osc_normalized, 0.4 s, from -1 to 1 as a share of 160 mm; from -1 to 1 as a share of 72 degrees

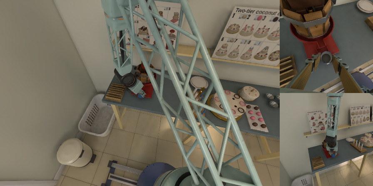R 607 349 71, 35 -20 -91, -51 -86 0, 51. Base. Camera 52 227 844, 58 13 -81, 22 -97 0

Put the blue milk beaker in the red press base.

[0.167, -0.001, -0.046, 0.000, 0.000, 0.004, 0.46, 0.000, 0.000, 0.000]
